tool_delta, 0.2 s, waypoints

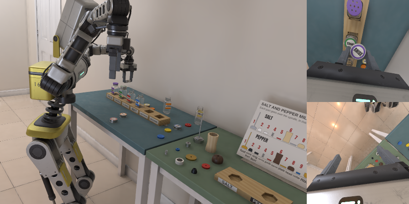R -111 203 905, 0 100 0, 0 0 100, 110. L -138 478 1872, -1 100 3, 80 -2 60, 45. Base. Camera 644, 3 32 95, 100 -10 0

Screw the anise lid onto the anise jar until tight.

R501500500 L557482499504505467490 B500500500
